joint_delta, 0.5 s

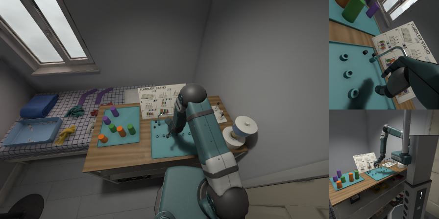R joints -28 60 116 -37 -20, 504 243 88, 19 -13 -97, 72 70 5, 16, tips 15 25 124, 16 68 126, 6 44 74. Torso joints 815. Base. Camera 13 188 959, 60 12 -79, 20 -98 0

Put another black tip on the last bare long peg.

R389568344607462499t500501500i500500500m500500500 B500500500
